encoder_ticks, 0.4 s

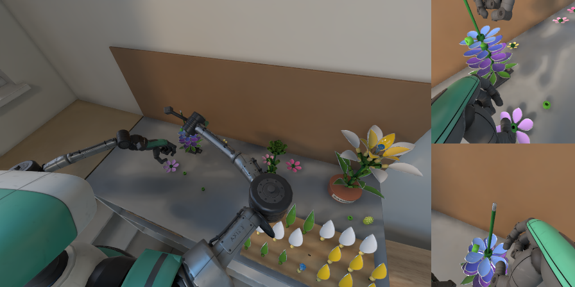R joints 106 42 -91 96 65 -55 80, 647 -71 156, 8 43 -90, 99 -16 1, 11, tips 18 28 106, 18 65 108, 6 43 74, -10 40 66, -22 39 60. L joints 85 44 -80 99 80 -47 30, 556 26 50, -19 -32 -93, -86 50 1, 11, tips 18 -28 106, 17 -66 108, 7 -43 74, -9 -40 66, -21 -39 60. Torso joints 173. Base. Camera 101 -352 761, 61 20 -76, 19 -98 -10
3255,2531,1012,3138,2791,1425,2958,11,18,28,106,18,65,108,6,43,74,-10,40,66,-22,39,60,3014,2544,1133,3170,2955,1510,2392,11,18,-28,106,17,-66,108,7,-43,74,-9,-40,66,-21,-39,60,173,0,0,2048

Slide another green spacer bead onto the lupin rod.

3226,2683,1016,3268,2893,1490,2733,11,18,29,107,18,65,108,6,43,74,-10,40,65,-21,39,59,3058,2539,1171,3147,2962,1508,2581,11,18,-28,106,17,-65,108,7,-43,74,-9,-40,65,-21,-39,59,173,0,0,2048
